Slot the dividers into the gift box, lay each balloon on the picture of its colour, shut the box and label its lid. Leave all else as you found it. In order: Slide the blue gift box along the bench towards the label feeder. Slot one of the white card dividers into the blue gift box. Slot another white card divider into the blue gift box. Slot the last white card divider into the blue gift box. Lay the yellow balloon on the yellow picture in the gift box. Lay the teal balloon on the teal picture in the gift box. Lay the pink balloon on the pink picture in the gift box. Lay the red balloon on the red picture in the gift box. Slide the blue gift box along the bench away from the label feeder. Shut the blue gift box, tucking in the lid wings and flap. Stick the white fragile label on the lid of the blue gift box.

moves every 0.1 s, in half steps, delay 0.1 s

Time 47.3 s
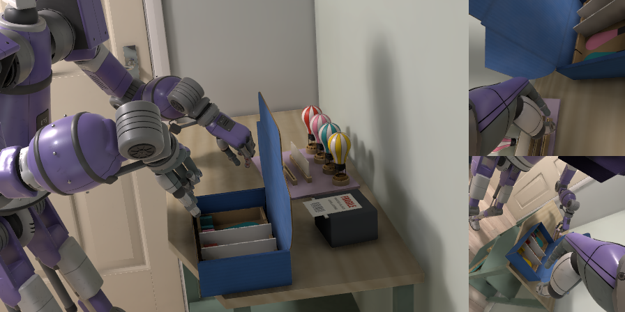C523 R469638527542591506487500599018t515524625i515570626m506543574r490540566e388612516 L491680667519592534414499551004t515467624i516439625m507457574r490459566e416649722

L590500582502452502500
L599500576502450502500
L599498568502450500500e565492456
L600498558504448497500e571488445
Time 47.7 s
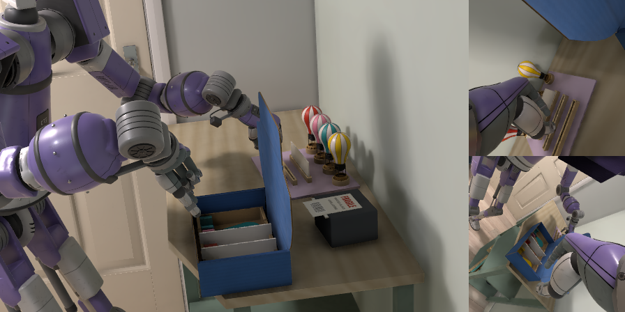C523 R469638527542591506487500599018t515524625i515570626m506543574r490540566e388612516 L509680684504592539402496519004t515467624i516439625m507457574r490459566e424648717

L595500546505448495500e572486436
L578506529505458495500
L556512517505470495500
L530514507503484495500
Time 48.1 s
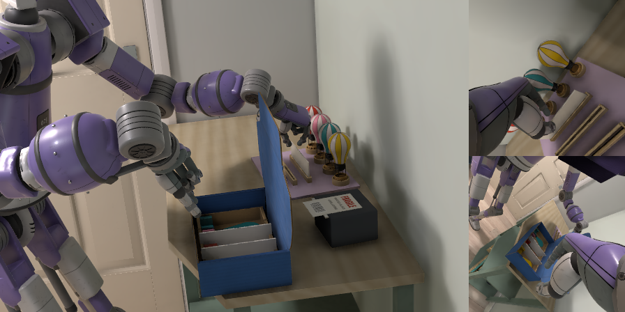C523 R469638527541591506487500599018t515524625i515570626m506543574r490540566e388612516 L526681693492591540401498485004t515467624i516439625m507457574r490459566e438645706

L513512502504492497500
L502506500502498498500
hold
hold
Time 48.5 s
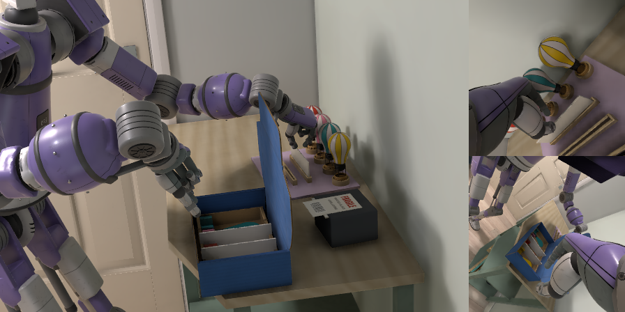C523 R469638527542591506487500599018t515524625i515570626m506543574r490540566e388612516 L529683694491591541402500479004t515467624i516439625m507457574r490459566e441645701

L500506502
L499510506
L497520509
L497526509
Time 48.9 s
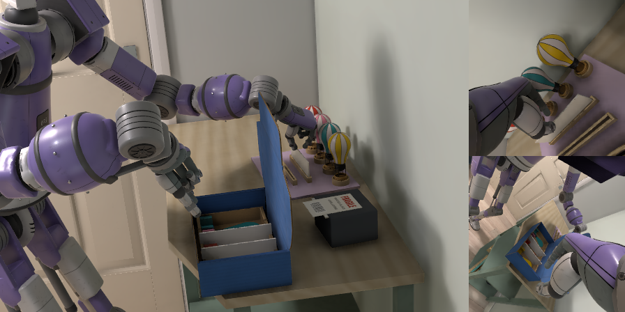C523 R469638527542591506487500599018t515524625i515570626m506543574r490540566e388612516 L528684695491591541402500480004t515467624i516439625m507457574r490459566e441645702

L497530507
L499526504
L498520502
L500514500
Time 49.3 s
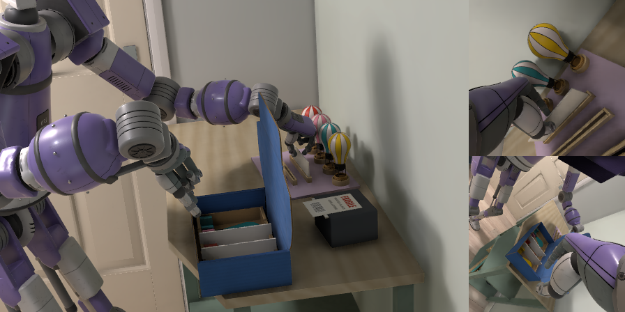C523 R469638527542591506487500599018t515524625i515570626m506543574r490540566e388612516 L528690696491591541402500480004t515467624i516439625m507457574r490459566e439646702

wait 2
L500500500
hold
Lt500499500i500502500
Lt500496500i500504500
hold
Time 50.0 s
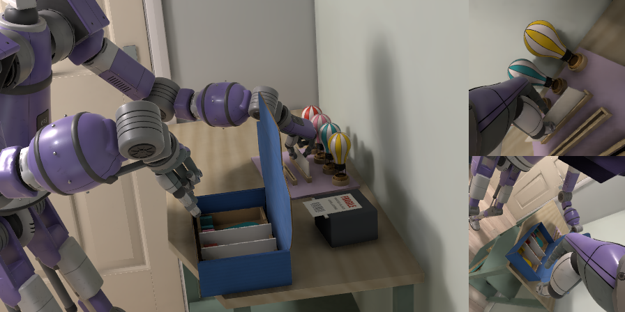C523 R469638527542591506487500599018t515524625i515570626m506543574r490540566e388612516 L528691696491591541402500480004t515467624i516439625m507457574r490459566e439646702

L500498500t500497500i501504500
Lt500497500i501504500
Lt500497500i500504500
Lt500497500i500504500
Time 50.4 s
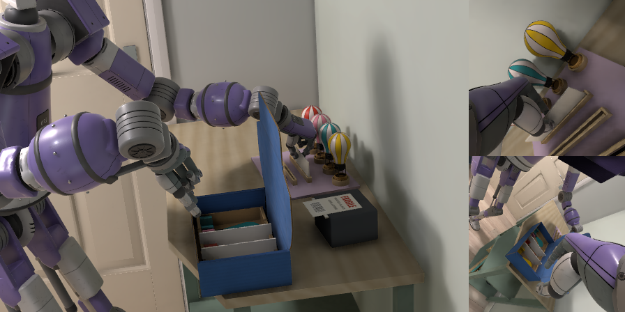C523 R469638527542591506487500599018t515524625i515570626m506543574r490540566e388612516 L528691696491591541402500480000t515463624i516444625m507457574r490459566e439646702

hold
Lt501491497i502510496m500500499r500500499
Lt502481492i504519491m500500497r500500497
Lt503473487i505526486
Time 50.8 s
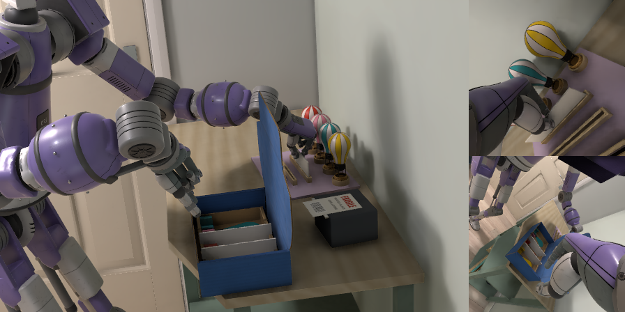C523 R469638527542591506487500599018t515524625i515570626m506543574r490540566e388612516 L528691696491591541402500480000t515461624i516447626m507457574r490459566e439646702

Lt503475488i505525487m500500497r500500497
Lt503475488i505526486m500500497r500500497
Lm500500497
Lm500500497r500500497
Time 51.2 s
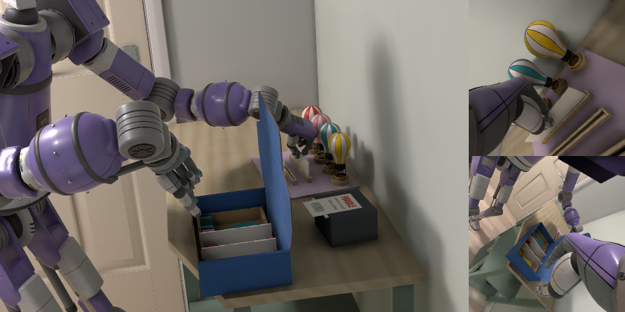C523 R469638527542591506487500599018t515524625i515570626m506543574r490540566e388612516 L528691696491591541402500480000t515459623i517447625m507457569r490459561e439646702

hold
L500496500m500500497r500499497
L500488500
L500472500
L498458498500502500500m500499498r500499499
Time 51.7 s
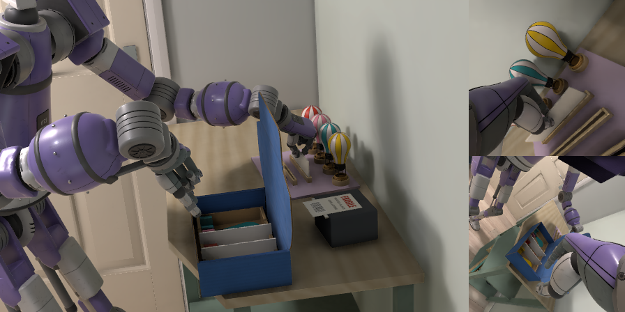C523 R469638527542591506487500599018t515524625i515570626m506543574r490540566e388612516 L528690696491591541402500480000t515459623i517447625m507457565r490459557e439646702

L487444494498506500500
L473436486496512503500
L451436474496522503500
L430440460494530503500
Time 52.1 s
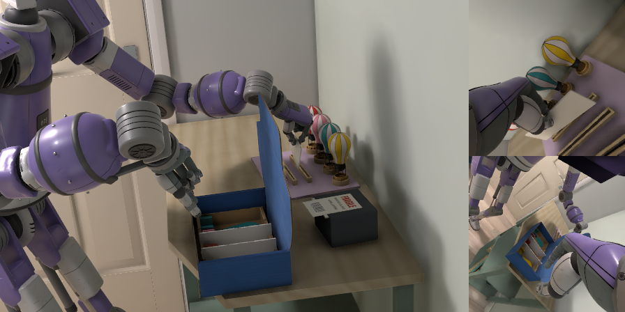C523 R469638527542591506487500599018t515524625i515570626m506543574r490540566e388612516 L525679695493591541401499484000t514459623i517448625m507456563r490458556e438645705

L411448447495538505500e456504548
L402456438495542505500e457502544
L400464430495542505500
L401472424497542505500
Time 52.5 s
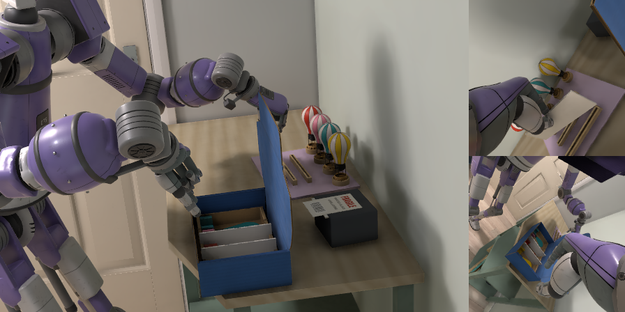C523 R469638527542591506487500599018t515524625i515570626m506543574r490540566e388612516 L509668685502592538400498509000t514459623i517448625m507456563r490458556e430646715

L410482416497542505500
L419494409497542507500
L431506398497544509500t506476488m500499499r500499499
L442514392499542506500
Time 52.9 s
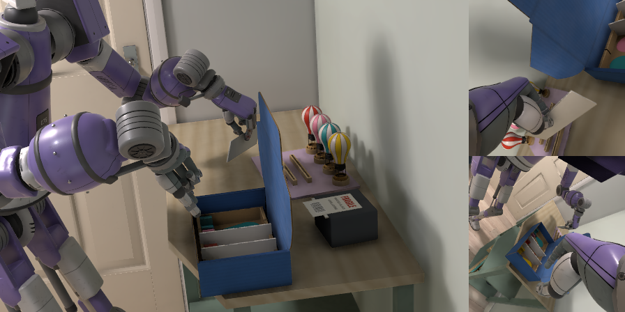C523 R469638527542591506487500599018t515524625i515570626m506543574r490540566e388612516 L490664668510593535408496539000t514459623i517448625m507456563r490458556e425648716

L451518385499544504500
L459518383498546500500
L468512386495550495500
L477508392492552489500
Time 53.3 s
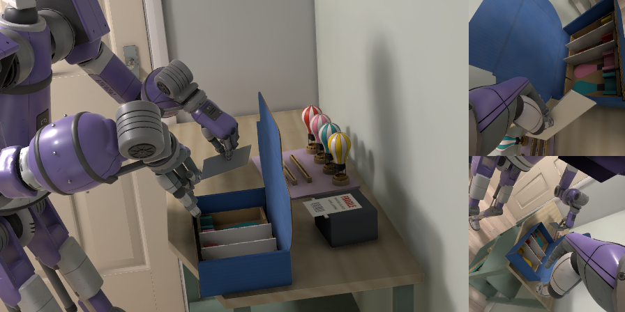C523 R469638527542591506487500599018t515524625i515570626m506543574r490540566e388612516 L479668642520594529428494569000t515459623i517448625m507455562r490457555e427653705

L489506402485556484500
L500512411480558481500
L510524429479554483500
L515538447481546485500
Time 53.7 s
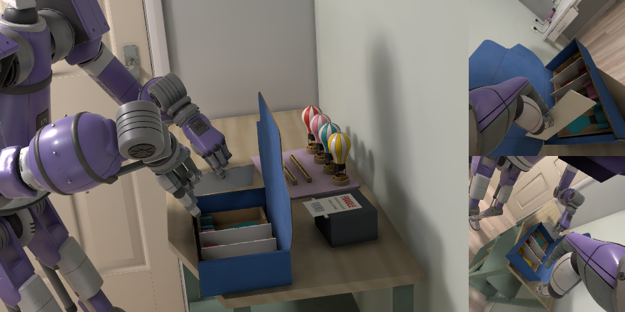C523 R469638527542591506487500599018t515524625i515570626m506543574r490540566e388612516 L478669623536592512456506589000t515459623i517448625m507455562r490457555e427653704

L515546469484532491500
L509548484489518494500
L505540495
L502528498498502498500
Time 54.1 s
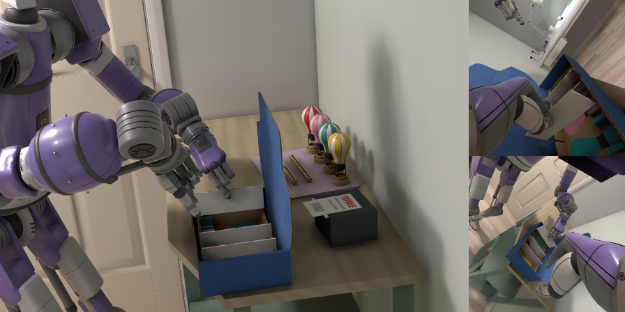C523 R469638527542591506487500599018t515524625i515570626m506543574r490540566e388612516 L480677614544590492480518596000t515459623i517448625m507455562r490457555e426652708

L502512500
hold
hold
L500502500
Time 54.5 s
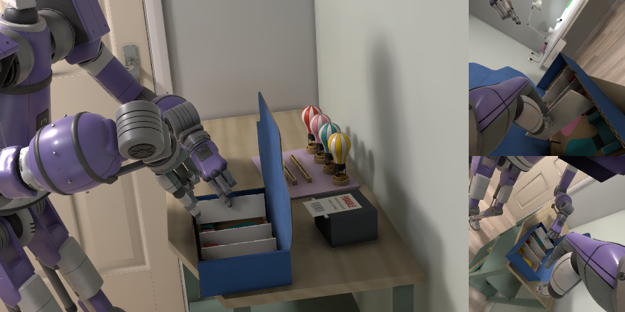C523 R469638527542591506487500599018t515524625i515570626m506543574r490540566e388612516 L481681614544589491481519596000t515459623i517448625m507455562r490457555e425653708

hold
L500504500500498500500
L502508502502496502500
L502512502502496502500
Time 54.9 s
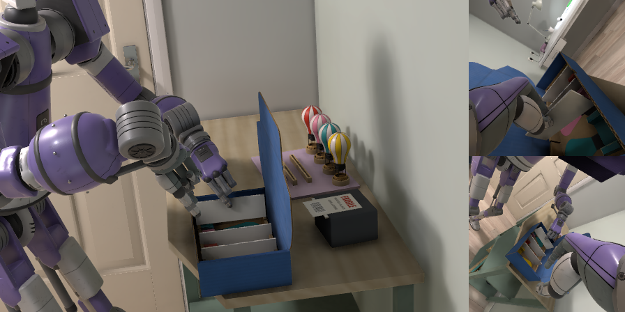C523 R469638527542591506487500599018t515524625i515570626m506543574r490540566e388612516 L481682614544589492480519596000t515459623i517448625m507455562r490457555e425653708

L502512502500496500500
L500512500
L500512500
L500512500
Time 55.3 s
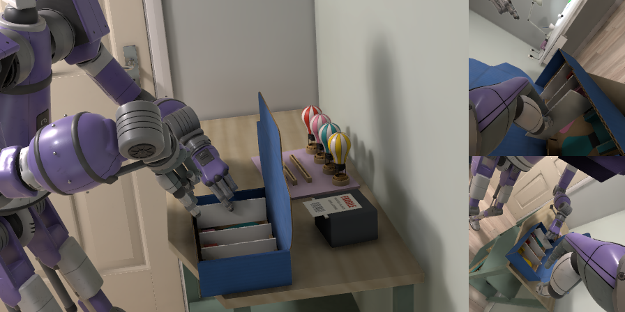C523 R469638527542591506487500599018t515524625i515570626m506543574r490540566e388612516 L481684614544589493478519596000t515459623i517448625m507455562r490457555e424654707

L500514502
L500514502t507476489
L500514500
L500514500
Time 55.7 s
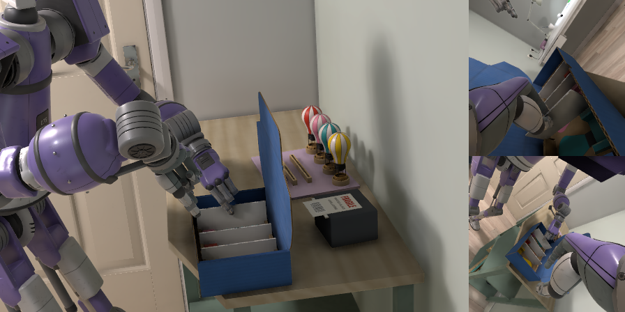C523 R469638527542591506487500599018t515524625i515570626m506543574r490540566e388612516 L481686614544589493478519596000t515459623i517447625m507455562r490457555e423654707

L500514500
L500514500
L500514500
L500516502
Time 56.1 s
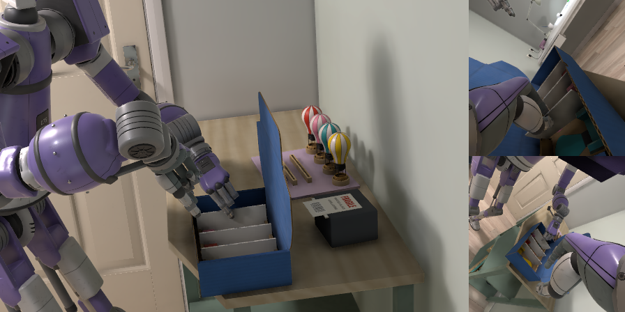C523 R469638527542591506487500599018t515524625i515570626m506543574r490540566e388612516 L481689614544589493478519596000t515459623i517448625m507455562r490457555e422655707

L500516502
L500514502
L500514500
L500514500
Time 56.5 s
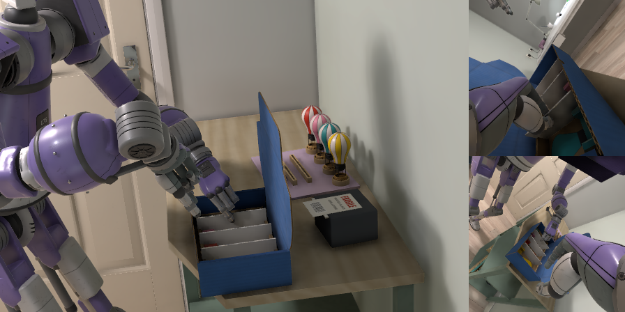C523 R469638527542591506487500599018t515524625i515570626m506543574r490540566e388612516 L481691614544589493478519596000t515459623i517447625m507455562r490457555e422655707

L500516502
L500518502
L500522502
L502500500500500500500
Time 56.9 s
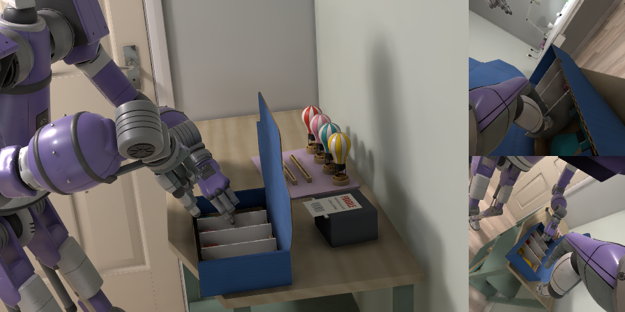C523 R469638527542591506487500599018t515524625i515570626m506543574r490540566e388612516 L481692614545589492478520596000t515458623i517447625m507455562r490457555e421655706

L500500502502500502500t504476488
hold
hold
hold
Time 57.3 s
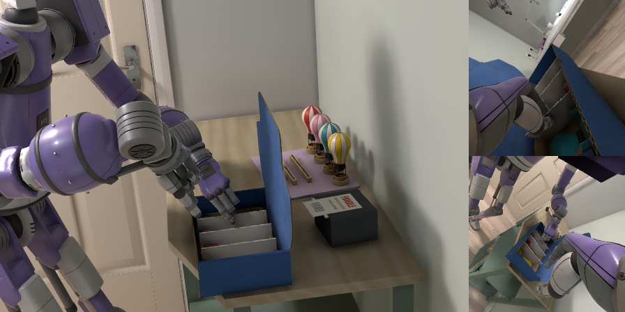C523 R469638527542591506487500599018t515524625i515570626m506543574r490540566e388612516 L481692614544589493478519596000t514459623i517447625m507455562r490457555e421655706

hold
Lt504477489i505525487
L500502502500498502500t502489496i502512495
Lt501500500i501500500
Lt500501500i500499500
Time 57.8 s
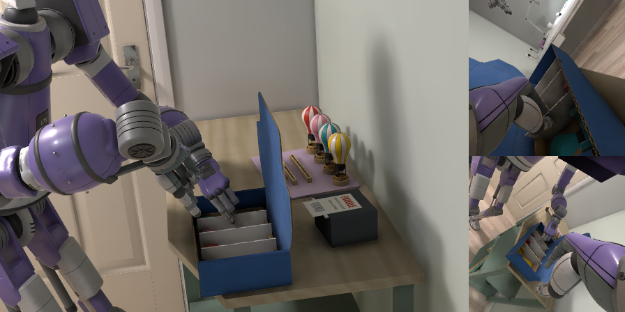C523 R469638527542591506487500599018t515524625i515570626m506543574r490540566e388612516 L481692614544589493477519596000t514459623i517447625m507455562r490457555e421655706

Lt500502500i499499500
Lt500502500i500499500
Lt500503500i500498500
Lt501510500i499490499m500500502r500502504
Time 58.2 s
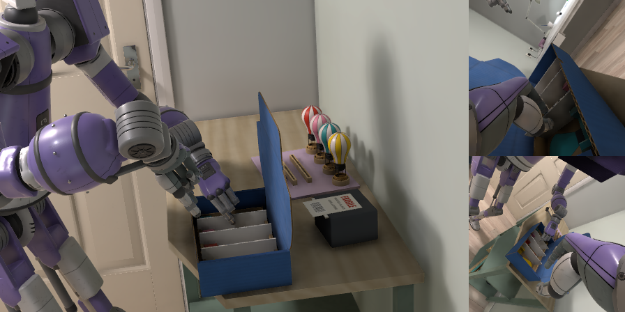C523 R469638527542591506487500599018t515524625i515570626m506543574r490540566e388612516 L481692614544590493477519595000t514461623i517444626m507455562r490457555e421655706

Lt500515501i498483499m500503505r500501505
Lt500516501i498484500m500502508r500501506
Lt500510501m500500506r500501506
Lm499499506
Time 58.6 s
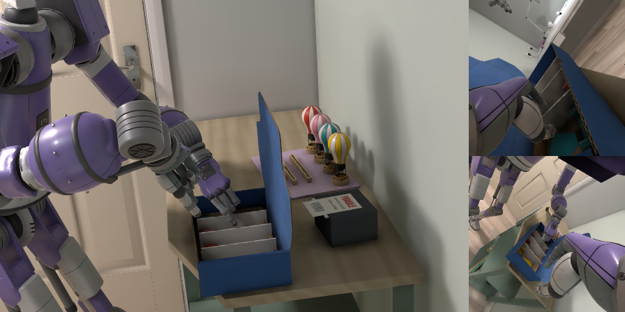C523 R469638527542591506487500599018t515524625i515570626m506543574r490540566e388612516 L481692614544590493477519595018t514475624i515429625m507457568r490458560e421655706

Lr500501503
Lm500500502
Lm500500501
L500498500m500500501r500500501
hold
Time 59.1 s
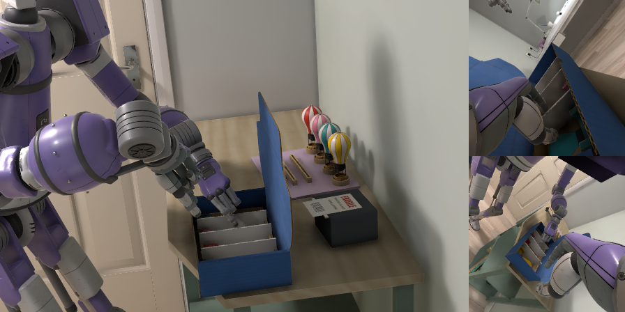C523 R469638527542591506487500599018t515524625i515570626m506543574r490540566e388612516 L481692614544590493477519595024t514480625i515425625m506456573r490460565e421655706

L500496500
L500492500
L500482500
L500470500
